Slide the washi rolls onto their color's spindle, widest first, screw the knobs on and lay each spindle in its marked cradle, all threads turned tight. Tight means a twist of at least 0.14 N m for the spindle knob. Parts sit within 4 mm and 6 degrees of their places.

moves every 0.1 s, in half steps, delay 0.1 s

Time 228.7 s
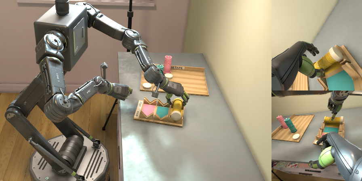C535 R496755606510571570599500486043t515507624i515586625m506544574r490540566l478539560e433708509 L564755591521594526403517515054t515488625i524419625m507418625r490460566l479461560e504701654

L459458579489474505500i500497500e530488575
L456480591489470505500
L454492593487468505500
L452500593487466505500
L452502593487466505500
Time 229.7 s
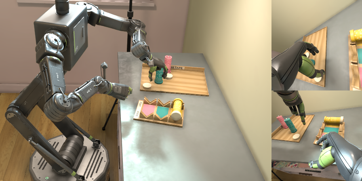C535 R496755606510571570599500486043t515507624i515586625m506544574r490540566l478539560e433708509 L540748636504600508409507458060t515491625i524416625m507416625r490460566l479461560e510704696

L454528585489470505500e491470574
L463554568491476504500e490476554
L475572549493482504500e487502540
L486566528497490503500e488522519
L494550512e493524504
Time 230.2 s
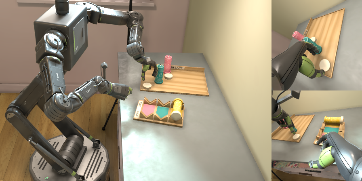C535 R496755606510571570599500486043t515507624i515586625m506544574r490540566l478539560e433708509 L531760654500600500421500439060t515491625i524416625m507416625r490460566l479461560e508698714

L497526505
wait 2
L498498500
L498500499
L497510495
L496522493
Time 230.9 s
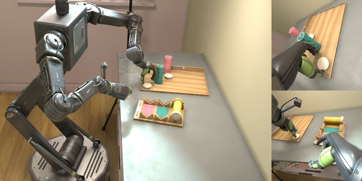C535 R496754606510571570599500486043t515507624i515586625m506544574r490540566l478539560e433708509 L530766655500600500421500439060t515491625i524416625m507416625r490460566l479461560e507702714

L499528494
L500526498t500494500i500506500m500506500
L498520500t500488500i500512500m500512500
L498514500t500488500i500512500m500512500
L498506500t500498500i500501500m500502500
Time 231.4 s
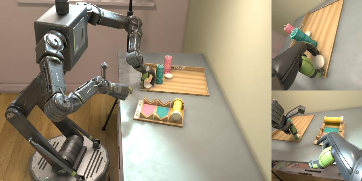C535 R496755606510571570599500486043t515507624i515586625m506544574r490540566l478539560e433708509 L530772654500600500421500439050t515486625i524421626m507421626r490460566l479461560e506705712

L496502501t501488498i499502499m500505498r500499498l500500498
Lt502476495i499508498m499510496r500500497
L496500501t502472493i499512498m499513496r500500497l501500497
Lm500514496r500500497
Lt501472493i498515497m500517496r500500497l501499497
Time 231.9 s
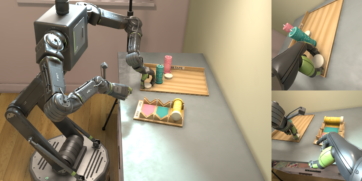C535 R496755606510571570599500486043t515507624i515586625m506544574r490540566l478539560e433708509 L530773653500600500421500439044t516482624i524424625m506423625r490460563l479461558e506706712

Lr500500497
Lr500500497l500500498
L499496502r500500497l500500498
L499480502
L498456500r500499498l500499498e507476503
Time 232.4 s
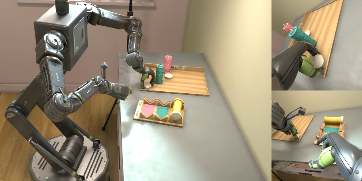C535 R496755606510571570599500486043t515507624i515586625m506544574r490540566l478539560e433708509 L530773654500600500421500439043t515483624i524425625m506423625r490460559l479460554e506706712

L498428500e510462506
L500408502e512444509
L506402509m500516495r499499499l500499499e514416509
L514402517e511394512
L529416536e497408530
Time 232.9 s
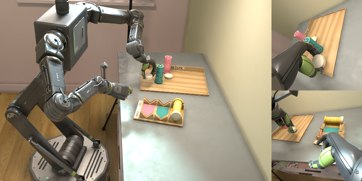C535 R496754606510571570599500486043t515507624i515586625m506544574r490540566l478539560e433708509 L530754654500600500421500439043t515483624i524425625m506423625r490459557l479459552e509693714

L545434551r500498499e482440547
L558456562e475466553
L563474567
L553488558500498500500
L538492540
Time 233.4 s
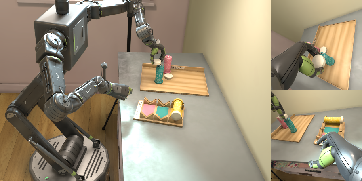C535 R496755606510571570599500486043t515507624i515586625m506544574r490540566l478539560e433708509 L545738669500600500421500439043t515483624i524425625m506423625r490457556l478459551e503677728

L519496520
L503496505
hold
hold
hold
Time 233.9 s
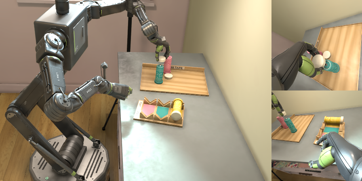C535 R496755606510571570599500486043t515507624i515586625m506544574r490540566l478539560e433708509 L549738673500600500421500438043t515483624i524425625m506423625r490457556l478459551e503677729

hold
hold
L498498499
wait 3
L495506489
L495512479
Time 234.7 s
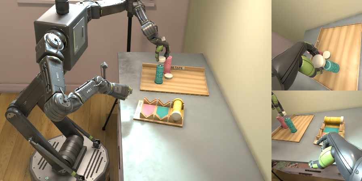C535 R496755606510571570599500486043t515507624i515586625m506544574r490540566l478539560e433708509 L549738673500600500421500438043t515483624i524425625m506423625r490457556l478459551e503677729

L495514481
L497516488
L497514495
L498510500t500471492i499513497
L499508502
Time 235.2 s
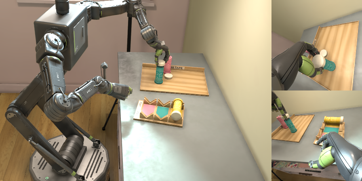C535 R496755606510571570599500486043t515507624i515586625m506544574r490540566l478539560e433708509 L548742669500600500421500438043t515483624i524425625m506423625r490457556l478459551e505680725

L498506500
L498504500
hold
hold
hold
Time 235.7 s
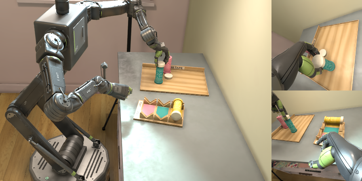C535 R496755606510571570599500486043t515507624i515586625m506544574r490540566l478539560e433708509 L548744669500600500421500438043t513483624i524426625m506423625r490457556l478459551e505681725

Lt503471493i498513498
L499498502
hold
L499498502
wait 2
L498502500t504470492
L498506500
